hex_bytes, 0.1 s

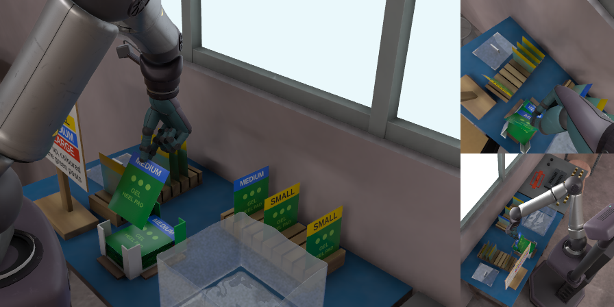R -157 525 954, -40 83 -38, 52 55 65, 0, tips 15 37 125, 17 51 125, 6 44 64, -10 42 57, -22 41 52. Base. Camera 707, 0 48 88, 100 -1 0

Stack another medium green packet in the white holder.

78C81585D800800800FFF800800800800800800800800800800800800800800800800800800
